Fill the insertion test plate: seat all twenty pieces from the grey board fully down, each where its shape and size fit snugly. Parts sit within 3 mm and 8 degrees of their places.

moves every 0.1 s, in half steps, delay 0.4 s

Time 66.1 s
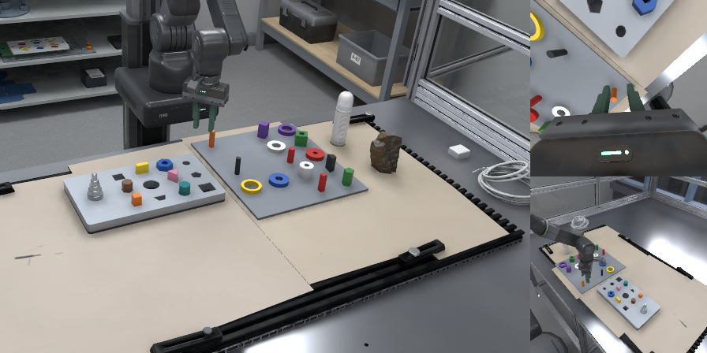C533 R484707622500600500402500517030e468581685

R499498502500500500500
hold
R499500502
R499510502
R499520502
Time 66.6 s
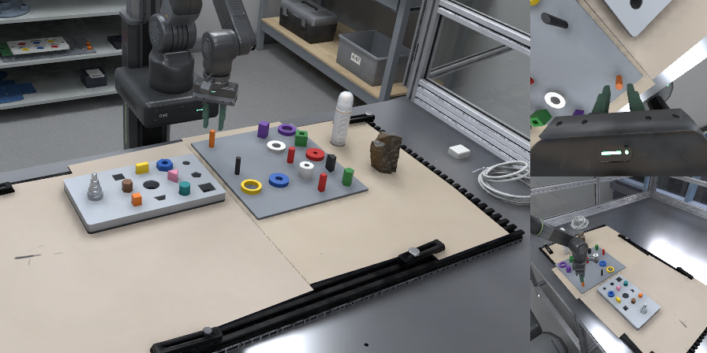C533 R488709626500600500401500513030e469582686

R499522502
R499520502499500502470
R499514502
hold
R500500500
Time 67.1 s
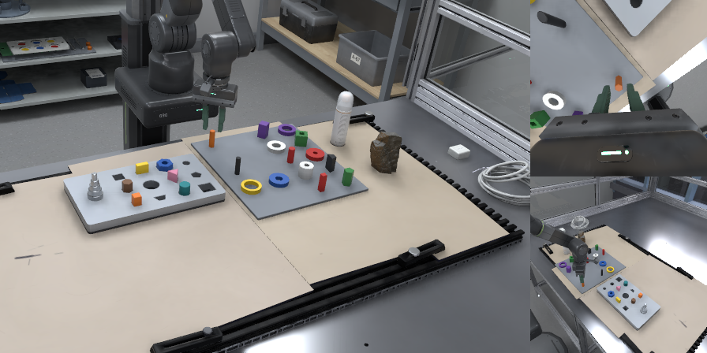C533 R487712626500600500401500513030e471583683

hold
hold
hold
hold
R499500502
hold
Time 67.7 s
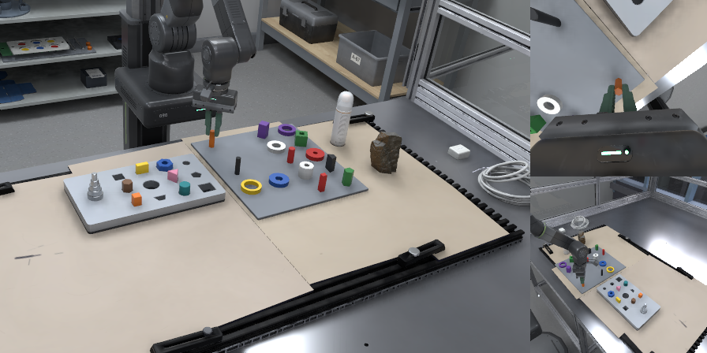C533 R487715626500600500401500513013e472584682

R496500502
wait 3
R497486500
R492470491500502500500
R476456464500510500500
R455454436500518500500
R439456411500524500500
R431462399500528500500
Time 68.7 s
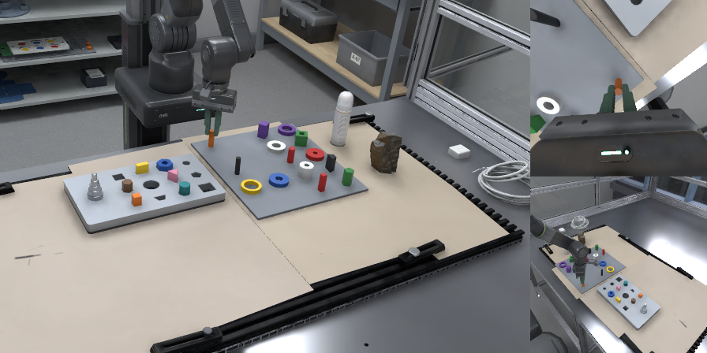C533 R487713626499600500401500513013e470583684

R426472396500530500500
R428482400499528502500
R440494416499522502500
R455506436497518500500
R474516462
